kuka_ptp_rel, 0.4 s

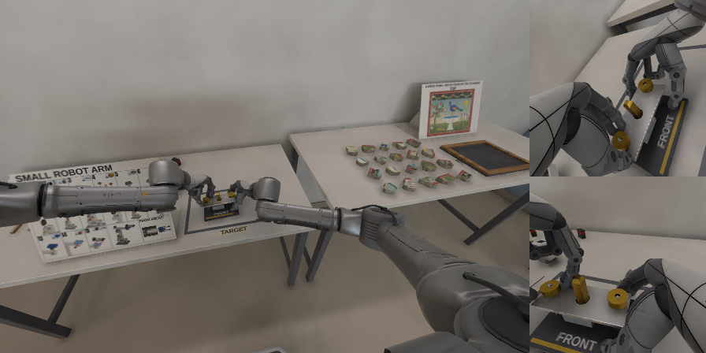R joints 44 32 -64 94 21 -43 92, 687 12 31, 3 58 -81, 100 0 4, 64, tips 12 13 134, 25 92 136, 7 92 135, -11 43 70. L joints 75 51 -96 104 45 -37 59, 681 109 73, -1 1 -100, -82 57 1, 32, tips 15 -27 134, 25 -74 135, 7 -75 136, -11 -44 71. Torso joints 669. Base. Camera 136 -17 636, 74 -15 -66, -20 -98 0

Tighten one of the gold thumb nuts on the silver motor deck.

R: PTP_REL {A1 -0.05, A2 -0.05, A3 -0.02, A4 -0.14, A5 -0.04, A6 0.12, A7 -0.02}
R: GRIP(67.1)
L: PTP_REL {A1 -3.84, A2 -6.63, A3 6.15, A4 1.34, A5 -6.98, A6 -30.61, A7 33.64}
SET_torso({t1 0.9})
